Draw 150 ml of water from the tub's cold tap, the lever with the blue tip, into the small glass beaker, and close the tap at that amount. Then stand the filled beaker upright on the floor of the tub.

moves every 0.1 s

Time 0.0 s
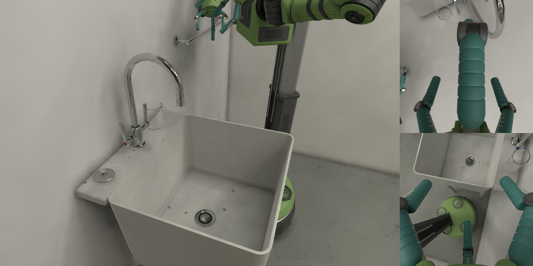C534 R514571530496573432407473476102e521479618 L510546467432573504486491401102e609532442

hold
R500502500 L500502500
R500508500e500508500 L500508500e500508500
R500517500e500517500 L500516500e500517500
R500526500e500525500 L500526500e500525500
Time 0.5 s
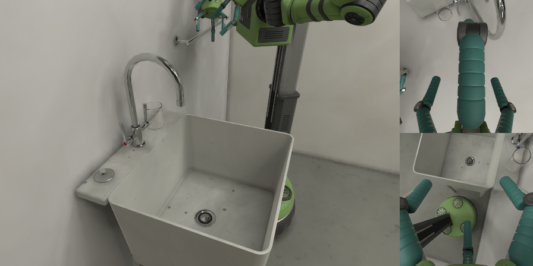C534 R514573530496573432407473476102e520481617 L510548467432573504486491401102e609534442

R500533500e497530498 L500533500e502529501
R500534500e497531497 L500535500e503530501
R500533500e497531498 L500533500e503529501
R500530500e499529499 L500530500e501529501
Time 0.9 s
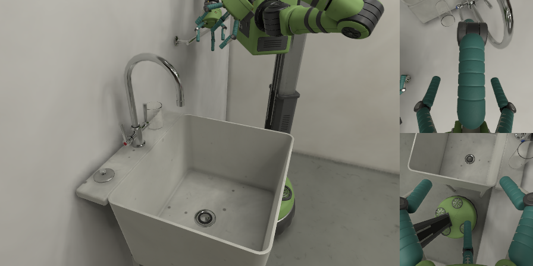C534 R514583530496573432407473476102e520490617 L510558467432573504486491401102e610543443

R500529500e499529500 L500529500e501528500
R500528500e500528500 L500528500e500528500
R500528500e501528500 L500528500e500528500
R500527500e502528501 L500527500e499529499
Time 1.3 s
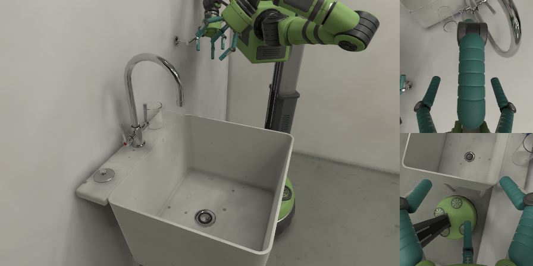C534 R515592530496573432407473476102e519499617 L510567467432573504486491401102e610551443

R500523500e505527504 L500523500e497529498
R500516500e505520504 L500516500e496523498
hold
hold
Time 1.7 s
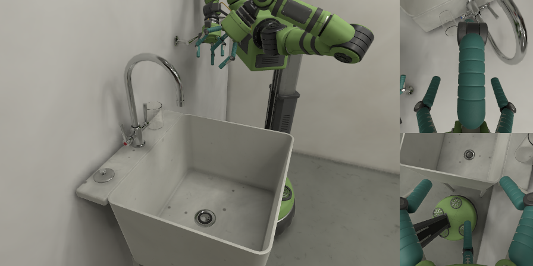C534 R514598530496573432407473476102e521506618 L510573467432573503486491401102e609559442

hold
hold
L498503501499501500500
L496505502498502500500
L492509504496504499500
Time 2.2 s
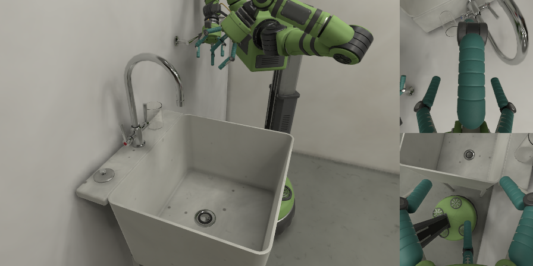C534 R514598530496573432407473476102e521507618 L510573467432573503485491402102e609559442

L488513506493506499500
L482518509490509499500
L477522511488512500500
L473527514486514500500
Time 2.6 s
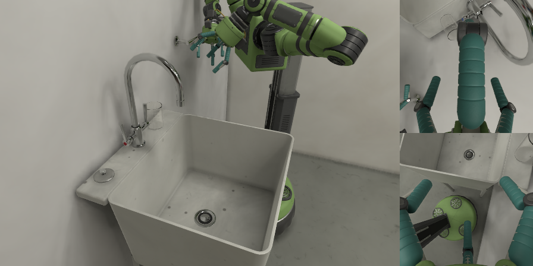C534 R515599530496573432407473476102e521507618 L505578470433574502477482404102e602559439

L470530515484516499500
L468531516483517499500
L467532516483517499500
L468532516483517499500
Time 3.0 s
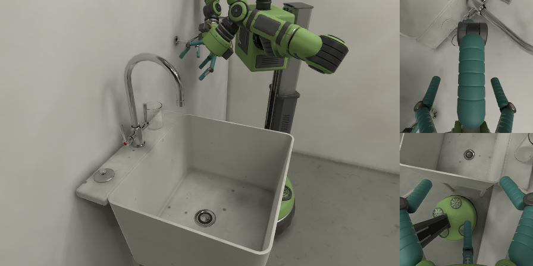C534 R515599530496573432407473476102e521507618 L497587474434575501462468413102e587564433

L469533517483517499500
L471533517483517499500
L474534517483517500500
L476535516482517500500
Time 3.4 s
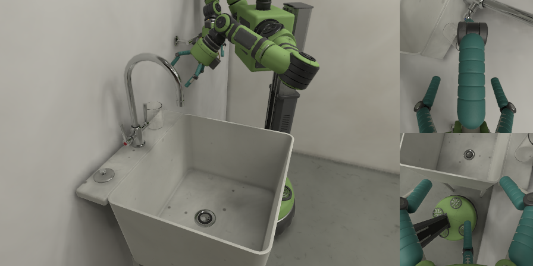C534 R514599530496573432407473476102e521507618 L486598479435576500445453431102e570575432

L479535516482517499500
L481536517482517499500
L482536516483517499500
L483537516483517499500
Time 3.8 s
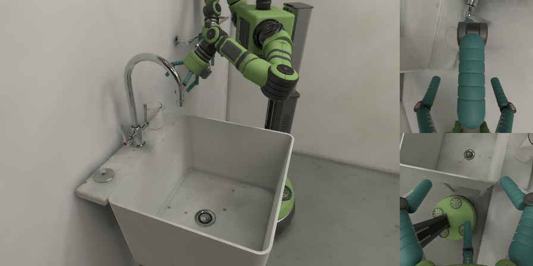C534 R514599530496573432407473476102e521507618 L480609484435576497434442453102e559584434

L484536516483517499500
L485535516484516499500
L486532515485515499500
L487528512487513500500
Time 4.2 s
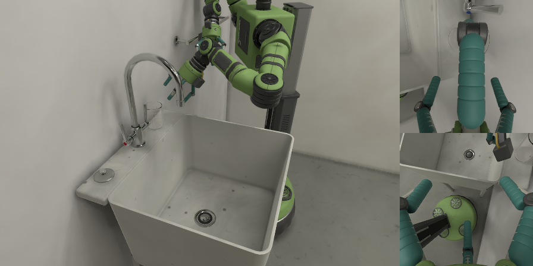C534 R514599530496573432407473476102e521507618 L475620489435576495427436476102e552592437

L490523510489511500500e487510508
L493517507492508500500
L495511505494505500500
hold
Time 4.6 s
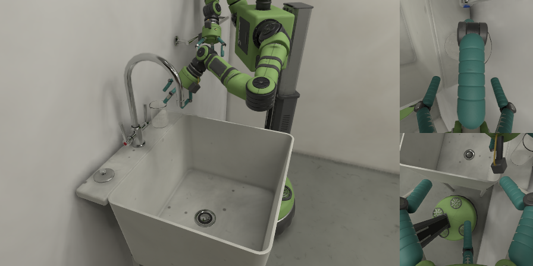C534 R514599530496573432407473476102e521507618 L472627492435576493425435491102e549595439

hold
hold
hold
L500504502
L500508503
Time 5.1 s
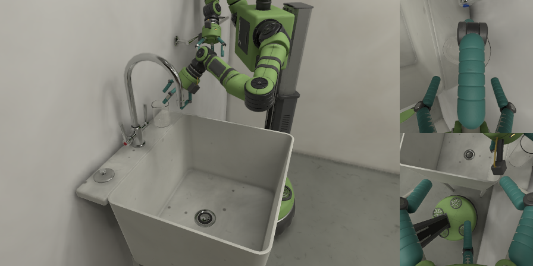C534 R514599530496573432407473476102e521507618 L471627492435576493425434492102e548595440

L499515505
L497519506
L494523506
L490524504
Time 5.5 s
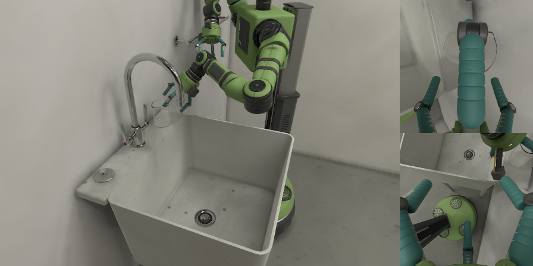C534 R515599530496573432407473476102e521507618 L471633494435576493425435492102e547598441

L487523502
L485522500
L486519499
L487517499
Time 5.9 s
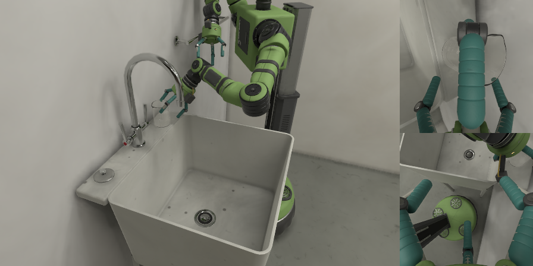C534 R514599530496573432407473476102e521507618 L466640494435576493425435492102e546602443

L490512499
L493509499
L496505500
hold
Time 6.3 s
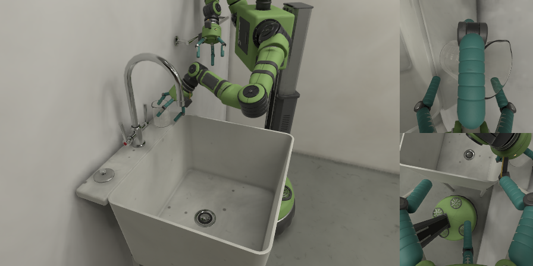C534 R514599530496573432407473476102e521507618 L464643494435576493425435492102e545603444

hold
hold
L500500500500500500460
L500500500500500500460
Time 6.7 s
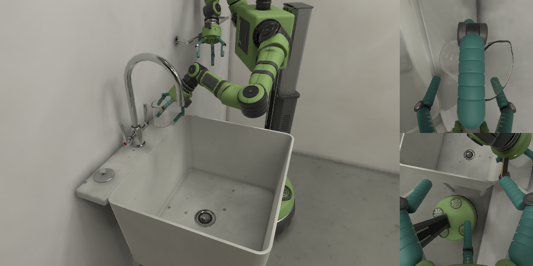C534 R514599530496573432407473476102e521507618 L463643494435576493425435492097e545603444

L500500500500500500460
L500500500500500500460
L500500500500500500460
L500500500500500500490
L500500500500500500490
L500500500500500500490
hold
L500496500
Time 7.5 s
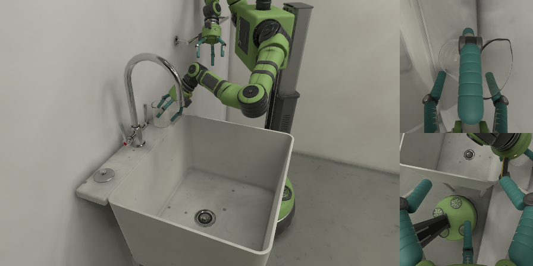C534 R514599530496573432407473476102e521507618 L464643494435576493425435492081e545603444

L500492500
L499485500
L500480500
L500480500
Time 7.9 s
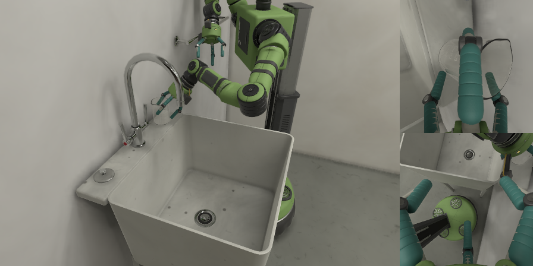C534 R514599530496573432407473476102e521507618 L463639494435576493425435492081e544602444

L500482500
hold
L500494500
hold
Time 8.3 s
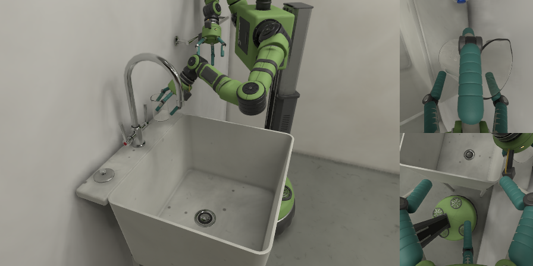C534 R514599530496573432407473476102e521507618 L463635494435576493425435492081e543601444

hold
hold
L504499499
L508500498
L516500494
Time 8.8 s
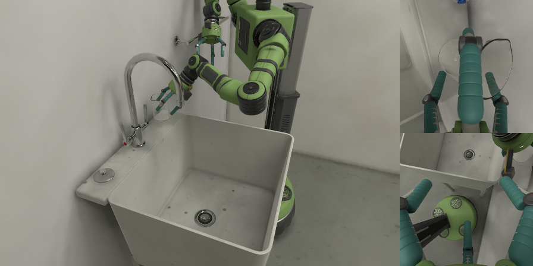C534 R514599530496573432407473476102e521507618 L464635494435576493425435492081e544600443

L523501489500501500500
L529501478
L533502467500502500500
L532503454500502500500
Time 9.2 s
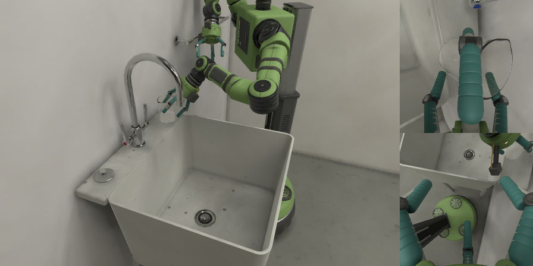C534 R514599530496573432407473476102e521507618 L472635488435575493425434493081e553596438

L529504445500503500500
L526505438500503500500
L523505435500504500500
L522510436
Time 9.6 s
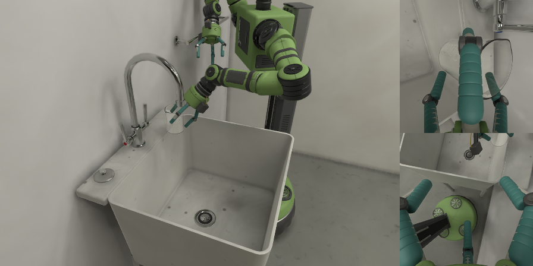C534 R514599530496573432407473476102e521507618 L480637470435576496425434495081e573580432

L520515440500503500500
L516526449500503500500
L513537458500504500500
L509551469500504500500
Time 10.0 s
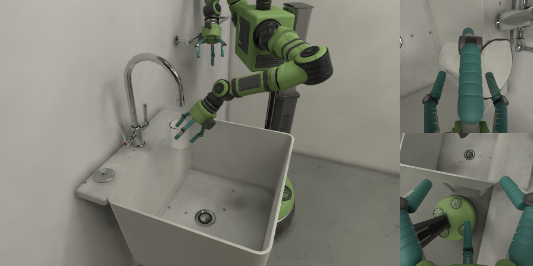C534 R515599530496573432407473476102e521507618 L486644453435576498424435498081e582570432

L506562477500504500500
L505571484500504500500
L504574487
L504572490500503500500
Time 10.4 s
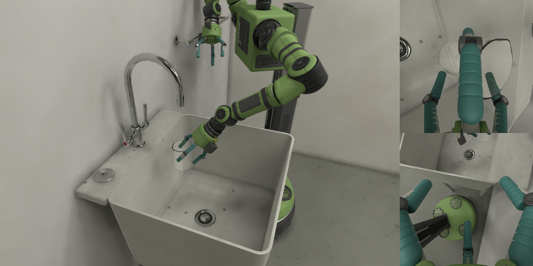C534 R514599530496573432407473476102e521507618 L487664447434575501425434501081e578578432

L503569492500503499500
L503568492500503499500
L504570491499503499500
L504572490499503500500
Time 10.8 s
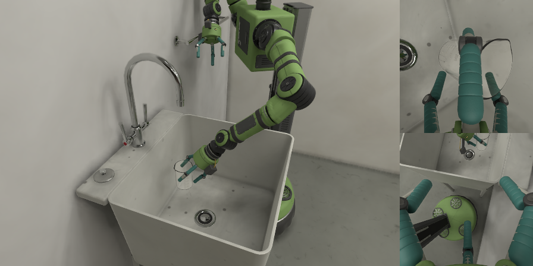C534 R514599530496573432407473476102e521507618 L488686444435576504424435504081e574593434

L504573489499503500500
L504569490500503500500
L503562491e476542524
L501550494500502500500e474533521
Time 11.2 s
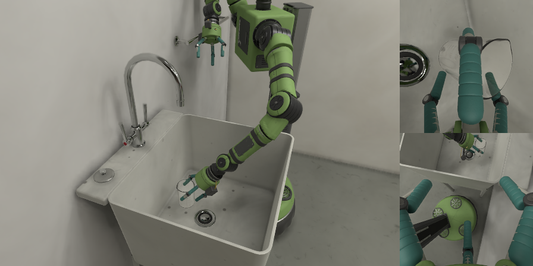C534 R514599530496573432407473476102e521507618 L489709441435576506424435506081e569610442

L500539495e474525519
L499528496e479518515
L499520497e484513512
L500513498e489508508
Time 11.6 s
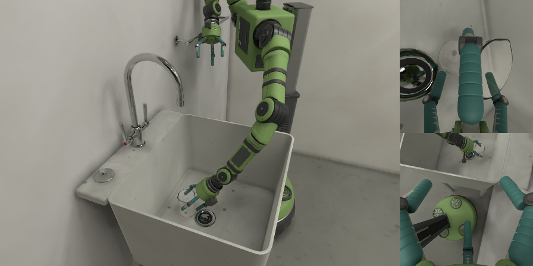C534 R514599530496573432407473476102e521507618 L489719440435576507425435507081e562617447

L500508499e492505505
L500505500e495502503
hold
hold
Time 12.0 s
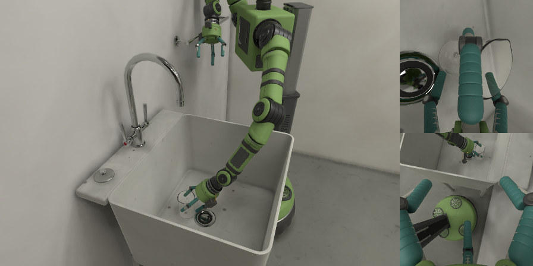C534 R515598531496573432407473476102e521507618 L489721439435575506425434508081e560618448

hold
hold
L501504501500500500521
L501503501
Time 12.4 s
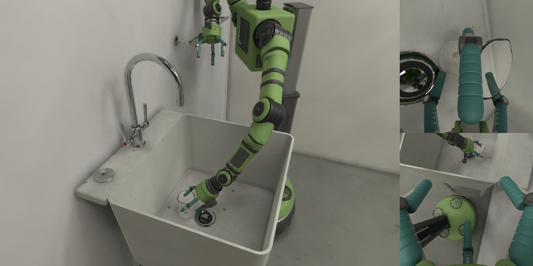C534 R515599530496573432407473476102e521507618 L489721439435575506425434508081e560618448

L501501501
L500497500500500500500
hold
L503496500
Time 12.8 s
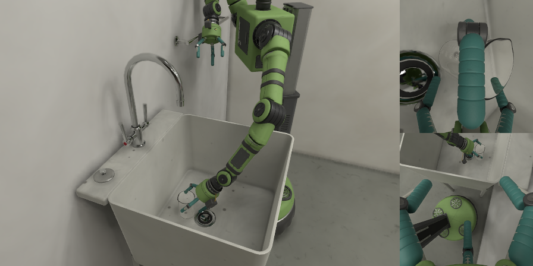C534 R514599530496573432407473476102e521507618 L489721440435576506425434508102e560618448

L506494499
L511488498
L517481498
L520471499
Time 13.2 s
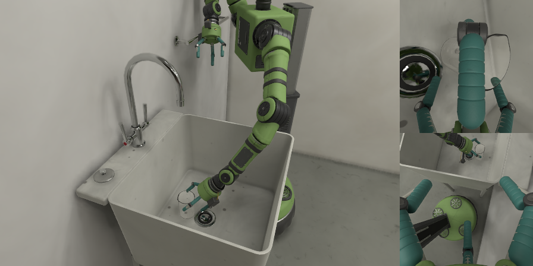C534 R514599530496573432407473476102e521507618 L492718439435576506425435507102e565615445

L521463499499500500500
L515456502497501499500
L506450505495502499500
L493443508493503499500
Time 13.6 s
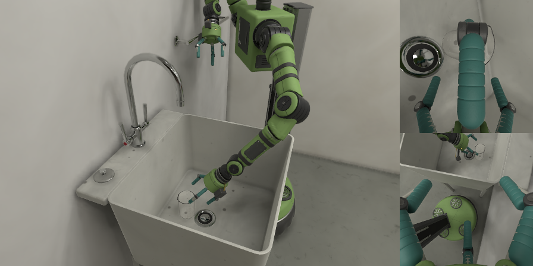C534 R515599530496573432407473476102e521507618 L498706440436577505424436509102e577607440

L481437509491504499500
L473433511489504498500
L467432512489503498500e497476490
L466432513488503498500
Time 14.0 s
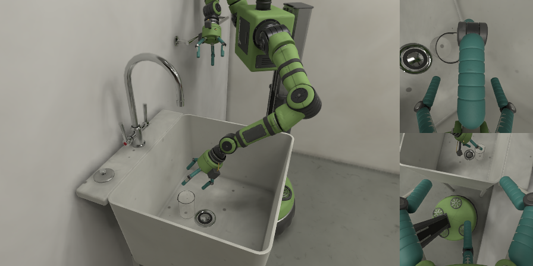C534 R515599530496573432407473476102e521507618 L492689443437578500423438517102e583601438

L465432514488503498500
L466433515488504497500
L466433517488504497500
L468435520488504497500
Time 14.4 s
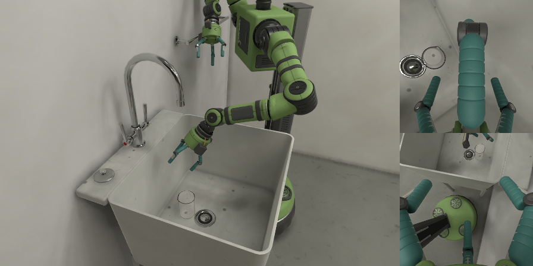C534 R515599530496573432407473476102e521506618 L480665448440579491422444529102e578596435

L469436524487504497500
L470438530486504497500
L471439534485504496500
L471440538485504496500
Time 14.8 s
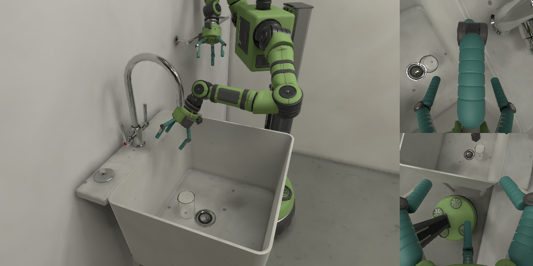C534 R515599530496573432407473476102e521506617 L472648455441579484422451539102e567602438

L472441540485504496500
L473442541485504496500
L474443541485505497500e429495524
L477449537486504497500e435481520
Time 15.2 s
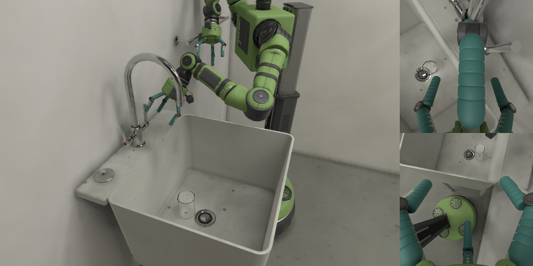C534 R514599530496573432407473476102e521506617 L463630467444578474422461549102e547606445

L480456531488503497500e446470514
L485466522491502498500e460472511
L489476515494502499500e474477507
L494486508
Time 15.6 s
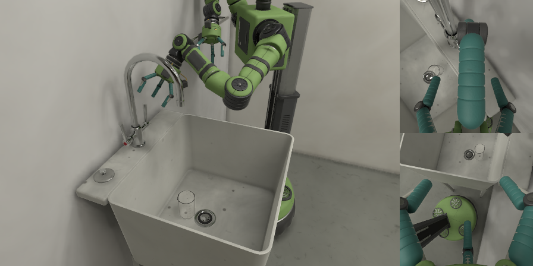C534 R514599530496573432407473476102e521507618 L456616477445576465423470557102e532598449

hold
hold
L500500501500500500500
hold
hold
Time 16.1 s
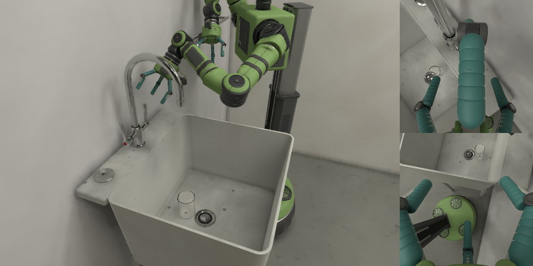C534 R514599530496573432407473476102e521507618 L456614478445576465424471558102e530596450

L498501499500500500460
L497503498500500500460e500494498
L494507496500500500460e502493496
L492511494500500500462e502493496
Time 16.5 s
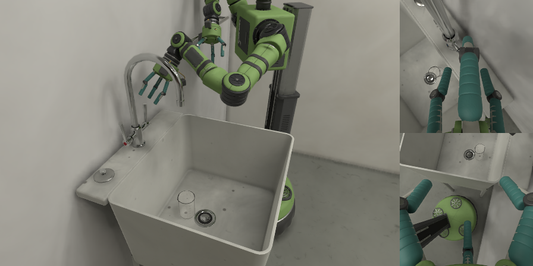C534 R514599530496573432407473476102e521507618 L455615478445576465424471558059e530595449

L489515492e502499498
L487518491
L487518491
L488516492
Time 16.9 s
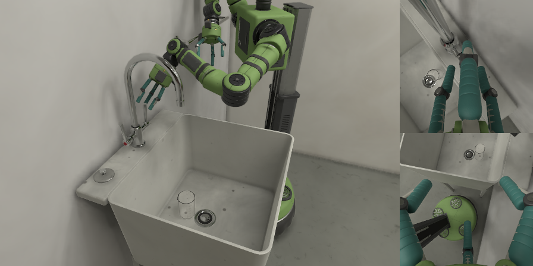C534 R514599530496573432407473476102e521507618 L451621475445576465423471558045e531595449

L491513494
L493509496
L496505498
hold
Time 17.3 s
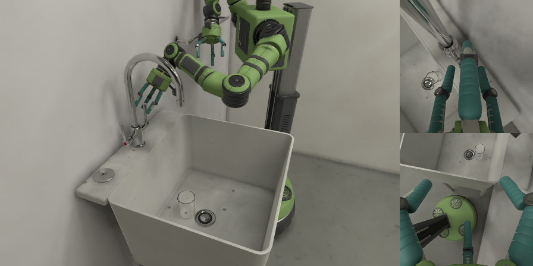C534 R514599530496573432407473476102e521507618 L449623474445576465424471558045e531597449

hold
hold
L500500500500500500460
L500500500500500500460
L500500500500500500460
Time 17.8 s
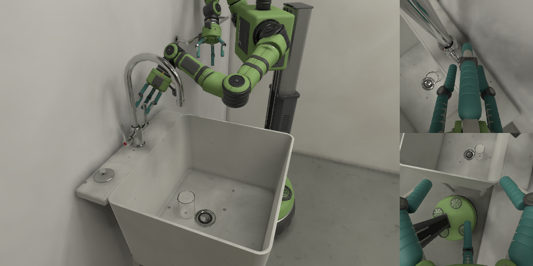C534 R514599530496573432407473476102e521507618 L448624474445576465424471558028e531597449

L500500500500500500472
hold
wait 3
L502500498500500501500
L509502494502500504500
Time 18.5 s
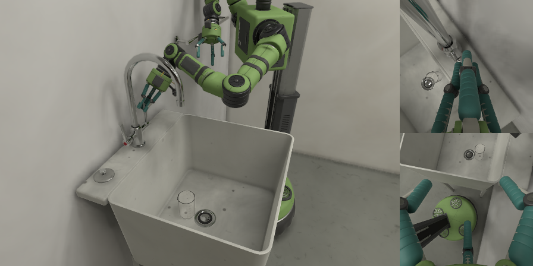C534 R514599530496573432407473476102e521507618 L448624474445576465424471558015e531597449

L518504490504500509500
L523506487506500515500
L525508487507499519500
L524511487508499522500
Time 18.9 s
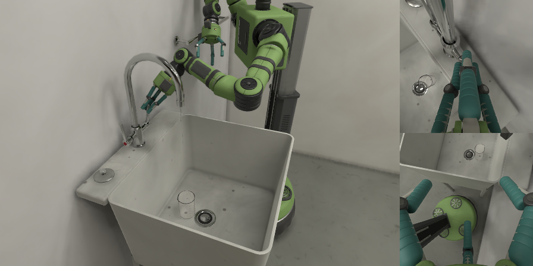C534 R514599531496573432407473476102e521507618 L452624472436570469428459556016e542597443

L522512488508499521500
L518511490506499516500
L513510492503500509500
L509508494
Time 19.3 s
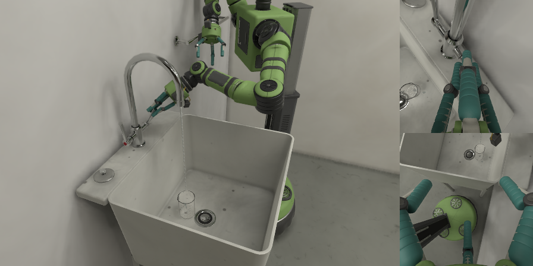C534 R514599531496573432407473476102e521507618 L457626470420555475441437551016e556597437

hold
hold
hold
hold
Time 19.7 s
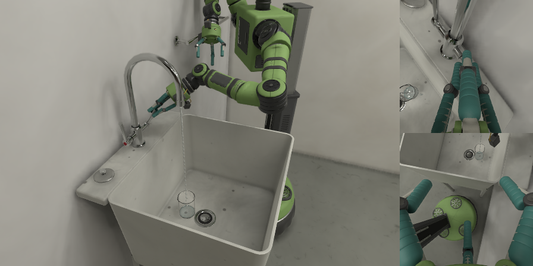C534 R514599530496573432407473476102e521507618 L458626470418553476443435550016e558596437

hold
hold
hold
hold
